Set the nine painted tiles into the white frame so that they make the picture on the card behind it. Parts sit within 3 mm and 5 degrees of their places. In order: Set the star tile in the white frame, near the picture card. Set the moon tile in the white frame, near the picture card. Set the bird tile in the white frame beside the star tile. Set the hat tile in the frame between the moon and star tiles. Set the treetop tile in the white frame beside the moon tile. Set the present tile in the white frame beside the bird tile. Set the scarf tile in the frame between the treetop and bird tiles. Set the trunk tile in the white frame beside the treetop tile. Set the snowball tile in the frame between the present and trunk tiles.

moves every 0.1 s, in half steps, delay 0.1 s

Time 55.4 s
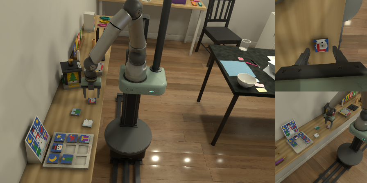C538 R454724512500600500599500513066e503595539

R500530500
R502528499
R500522500
R500514500
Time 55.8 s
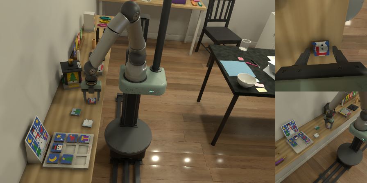C538 R454730512500600500599500513066e501597536

R500508500
hold
hold
R500500500500500500469
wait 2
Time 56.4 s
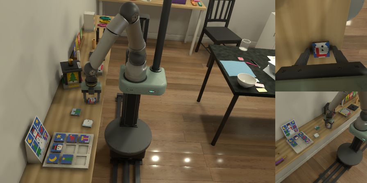C538 R454731512500600500599500513066e500598534

hold
hold
hold
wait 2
R500488500
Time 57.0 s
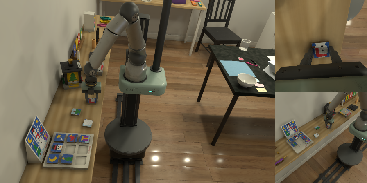C538 R454731512500600500599500513047e500598534

R499474498
R497458486500508500500
R495448468500516500500e531490510
R492450441500530500500
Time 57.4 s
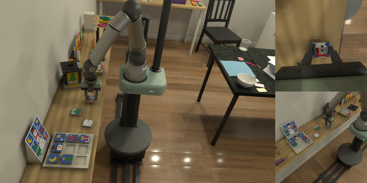C538 R453724510500600500600500508047e503596537

R489462421500542500500
R487474409502548499500
R489482407500548500500
R488486405498550501500
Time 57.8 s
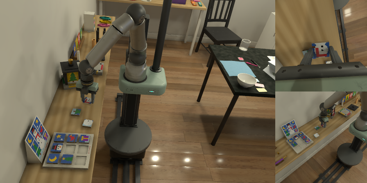C538 R451716489500600501596500472047e508599528

R486490405498550501500
R486494405500550500500
R486498405500550500500e509550433
R486500405498552501500e507556434
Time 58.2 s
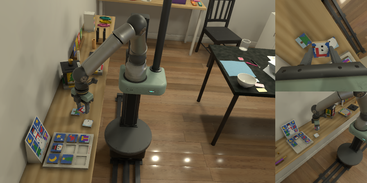C538 R447714468500600501578501437047e510609514

R486502405498550501500e500556441
R486504405498550501500e495560443
R487508407498550501500e491564444
R487510407500550500500
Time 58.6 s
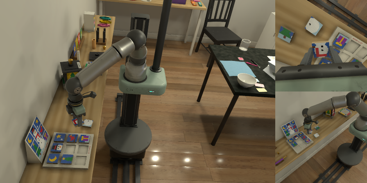C538 R445715447500600501548501412047e509623500

R487512409498550501500
R487516415498546501500
R489516426498540501500
R490520440498532501500
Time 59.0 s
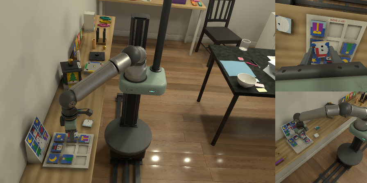C538 R442718428500600501515501401047e504639491

R492522454498524501500
R496520472499514498500
R497516486499508498500
R499508496
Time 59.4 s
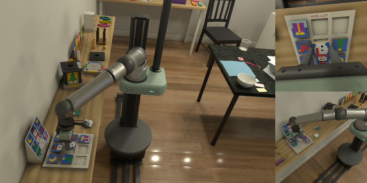C538 R441722421501600501503501400047e500647488

hold
hold
hold
R498510501
R498520501
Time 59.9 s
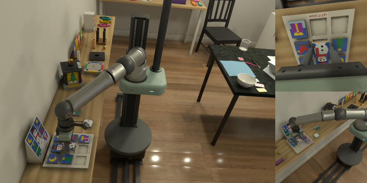C538 R441723421500600500502500400047e499647488

R498520501
R500516500
R500514500
R500510500
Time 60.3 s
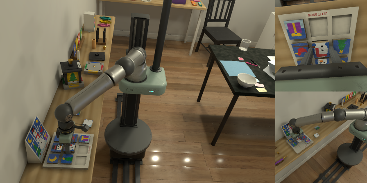C538 R441728421501600500502500400047e499649487

R500508500
R500510500
hold
R500502500
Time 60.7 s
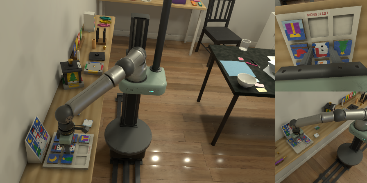C538 R441729421501600500502500400047e499650487

hold
hold
R500502500500500500510
R500502500500500500505
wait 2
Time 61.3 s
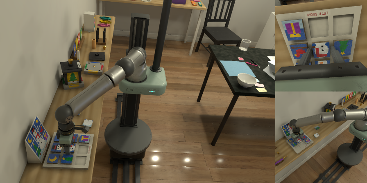C538 R441729421501600500502500400052e499650487

R500494500
R500482500
R500464511500500500514
R497448529e522460514
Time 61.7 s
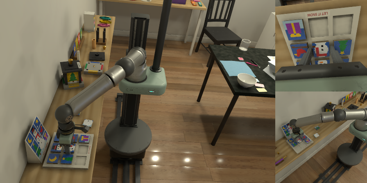C538 R441727421501600500502500400052e499649487

R495446557
R493458589500502500500
R490474611500504500500
R491486620501504502500
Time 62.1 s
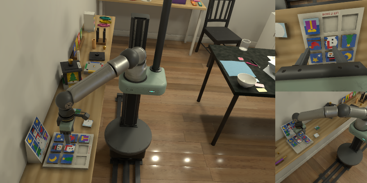C538 R440716437500600500501499400066e506631495

R490496622503504501500
R490502624502504499500e513446542
R489510620e507454538
R492516611500504500500e499462534
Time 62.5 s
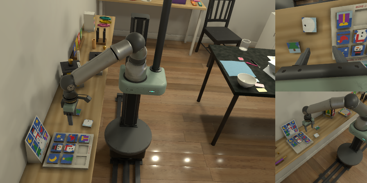C538 R437716464500600499498499400066e509618505

R493520594
R493524572502502499500
R496524548
R497520527
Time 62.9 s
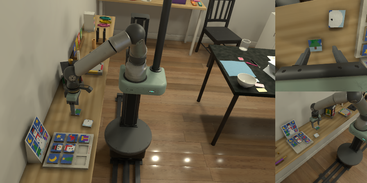C538 R436721483500600500496500400066e507614509

R500514511
hold
R500502500
hold
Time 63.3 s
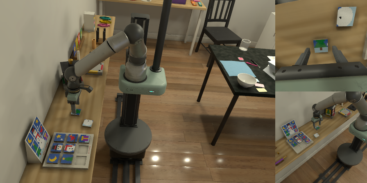C538 R436723485500600500496500400066e507614509

hold
R500512500
R498524501
R498530501
R498528501
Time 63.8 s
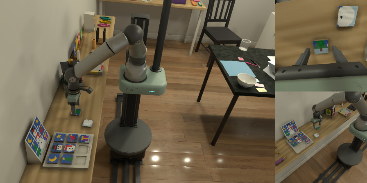C538 R435727485500600500496500400066e505616507

R500522500
R500514500
R500508500
hold
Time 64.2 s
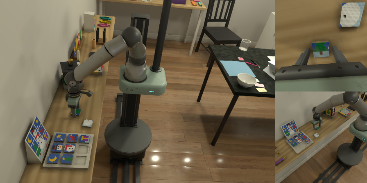C538 R435731486500600500496500400066e504617506

hold
R500498500500502500469
hold
R500500500
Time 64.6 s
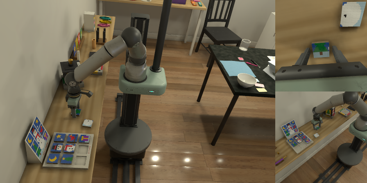C538 R435731486500600500495500400066e504618506

hold
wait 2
R500488500
R501474497500496500500
R504460488500486500500
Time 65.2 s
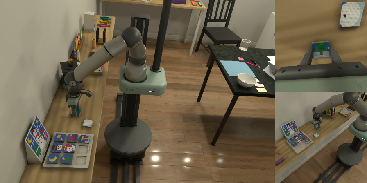C538 R435729486500600500495500400047e505616507

R506452475500472500500
R510458461500454500500e512488511
R513470451500442500500
R515480446500438500500
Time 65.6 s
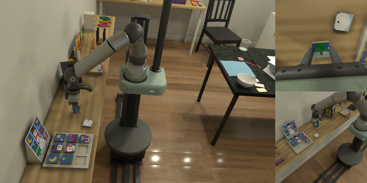C538 R437721480500600500517500401047e507613510

R515482446500436500500
R514486444500436500500
R514490444500438500500
R515492446500438500500
